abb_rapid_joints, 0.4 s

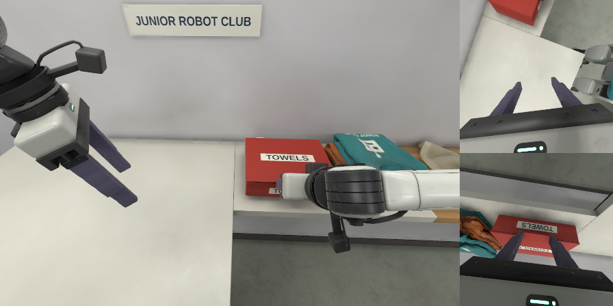R joints 90 47 -101 131 -141 83 94, 495 -169 852, 67 -3 -74, 5 100 0, 70. L joints 137 56 -120 119 117 -73 -7, 402 194 972, 13 -22 -97, -89 -46 -1, 80. Torso joints 269. Base. Head 0 40. Camera 154 0 1248, 76 0 -64, 0 -100 0
T_ROB_R: MoveAbsJ [89.5,46.9,-100.8,131.3,-140.5,82.5,93.8], vmax, fine, tool0;
T_ROB_R: g_MoveTo 69.9;
T_ROB_L: MoveAbsJ [136.7,56.2,-119.5,119.0,117.5,-73.4,-7.0], vmax, fine, tool0;
T_ROB_L: g_MoveTo 80.4;
Set_torso [269.0];
Set_base [0.0,0.0,0.0];
Set_head [0.0,40.2];

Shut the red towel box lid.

T_ROB_R: MoveAbsJ [89.8,46.9,-100.4,130.8,-139.0,82.3,93.1], vmax, fine, tool0;
T_ROB_R: g_MoveTo 99.9;
T_ROB_L: MoveAbsJ [136.7,56.2,-119.5,118.9,117.5,-73.4,-7.0], vmax, fine, tool0;
Set_base [-0.1,0.0,0.0];
Set_head [-0.1,40.1];
